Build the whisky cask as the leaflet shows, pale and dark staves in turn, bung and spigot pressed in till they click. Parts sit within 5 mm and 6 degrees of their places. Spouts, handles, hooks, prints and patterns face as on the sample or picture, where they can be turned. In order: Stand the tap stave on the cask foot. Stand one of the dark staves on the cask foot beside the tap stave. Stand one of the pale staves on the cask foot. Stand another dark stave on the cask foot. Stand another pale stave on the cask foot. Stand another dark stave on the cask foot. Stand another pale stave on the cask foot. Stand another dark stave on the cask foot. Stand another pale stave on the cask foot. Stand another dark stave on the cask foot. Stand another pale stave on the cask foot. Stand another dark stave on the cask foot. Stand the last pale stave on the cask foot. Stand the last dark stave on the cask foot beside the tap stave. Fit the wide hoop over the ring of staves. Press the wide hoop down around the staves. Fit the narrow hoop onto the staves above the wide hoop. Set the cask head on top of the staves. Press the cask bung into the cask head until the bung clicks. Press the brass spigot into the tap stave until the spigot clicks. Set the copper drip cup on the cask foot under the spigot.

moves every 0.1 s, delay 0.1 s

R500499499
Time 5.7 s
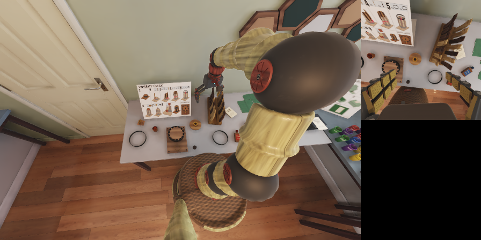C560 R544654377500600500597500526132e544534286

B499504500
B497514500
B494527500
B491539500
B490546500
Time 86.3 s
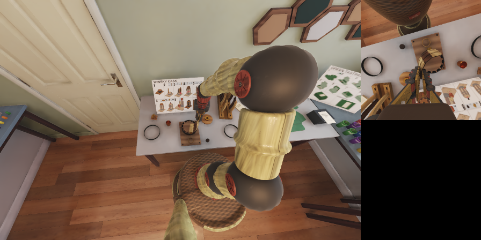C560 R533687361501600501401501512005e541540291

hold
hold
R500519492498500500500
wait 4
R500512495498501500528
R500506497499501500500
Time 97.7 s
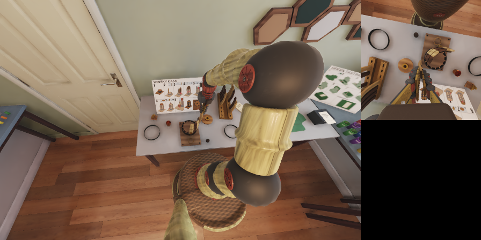C560 R539677370499600500405500469005e543539291

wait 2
R495500495
R489501490
R485503488
R486503489501500500500
R492504493
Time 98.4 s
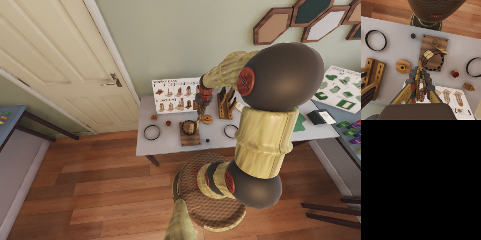C560 R535679367500600500405500469005e542539290

R498505497500500500500
R501506499
R501505500
R501502499
hold
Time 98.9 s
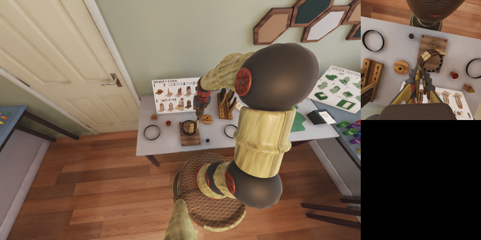C560 R533681366500600500405500469005e541540291

hold
R500508497
R500514496
R500520494499500500500
R500526492
R500528491497500501500
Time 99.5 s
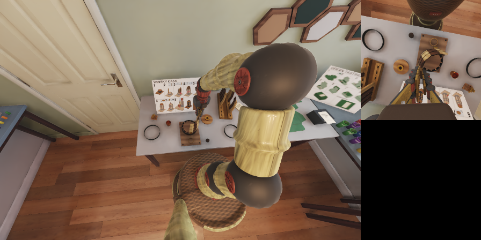C560 R533682367500600502405501469006e541540293

R501528490
hold
R501522493497500500500
hold
hold
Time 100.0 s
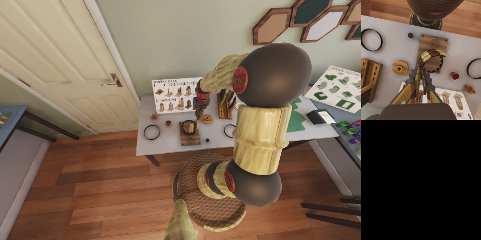C560 R533684367500600501405500469005e540541294

R500521493
R500524493
R501527493
R501527493
hold
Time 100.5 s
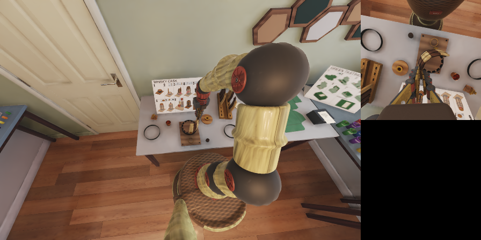C560 R533685367500600501405500469005e540541296

R500520493498499500500
hold
hold
R500519493
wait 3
R500512495498500500528
R501505497499500500500
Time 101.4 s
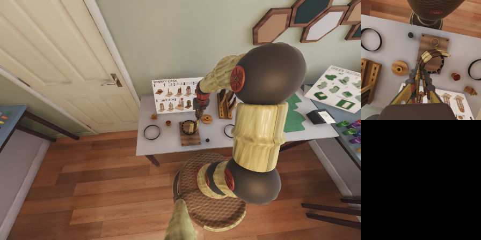C560 R533687367500600501405500468005e540542296

R501502498
R501500499500500500500
R501499499
hold
hold
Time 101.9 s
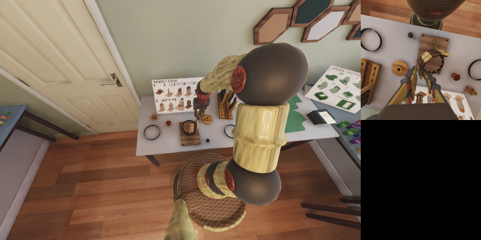C560 R533687366500600500405500469027e541541294

R501498499
hold
hold
hold
R501489499
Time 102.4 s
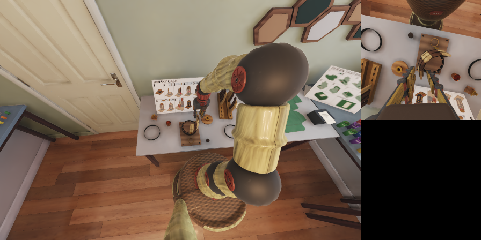C560 R533687366500600501405500469034e541541294

R501480500
R505475503500501500500
R510479508499502500500
R518487518499503500500
R526496527499504500500
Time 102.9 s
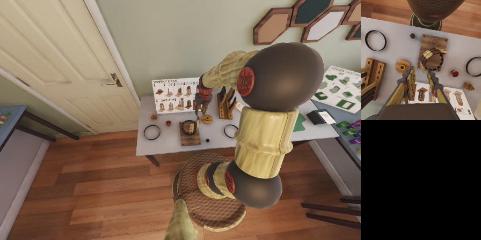C560 R536677369500600500405500470034e542539290

R535500536500506500500
R541500543500507500500
R544499545501508500500
R545499544501508499500
R544498544501508499500
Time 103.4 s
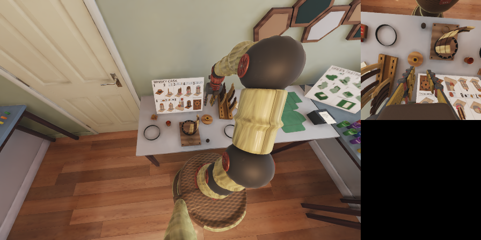C560 R555678389499600499402499482034e548544304

R543498545501508499500
R543499545501508499500
R543499545501507499500
R543499545501507499500
R543500544501507499500
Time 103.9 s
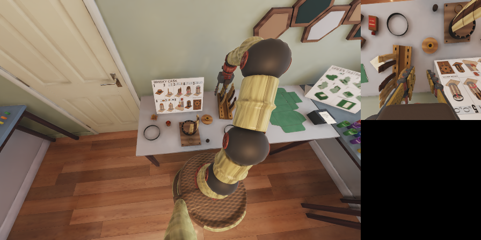C560 R577677412499600499400499495034e557554322

R541507542501508499500
R537514539501507499500
R528519531501505499500
R519518521501503499500
R509512510502502499500
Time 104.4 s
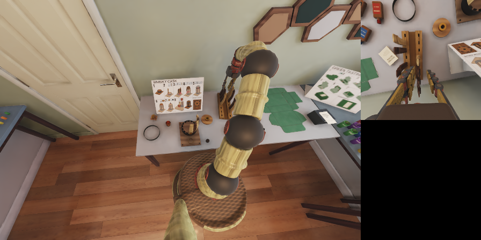C561 R595684432499600499400499507034e568571339

R503505504
R500500501501501499500
hold
hold
hold
